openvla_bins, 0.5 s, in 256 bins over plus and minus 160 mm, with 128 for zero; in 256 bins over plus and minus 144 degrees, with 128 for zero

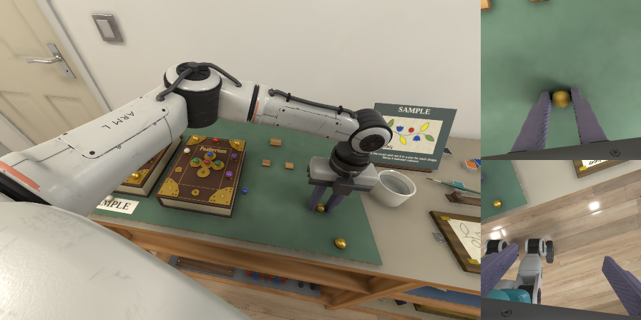R 385 130 125, 0 69 72, 80 44 -42, 128. L 222 129 506, 1 69 72, 99 12 -13, 32. Base. Head 27 46. Camera 476, 0 -69 -72

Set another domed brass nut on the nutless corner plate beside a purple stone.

128 128 128 128 128 128 255 111 115 116 128 125 125 1 128 128 128 128 128
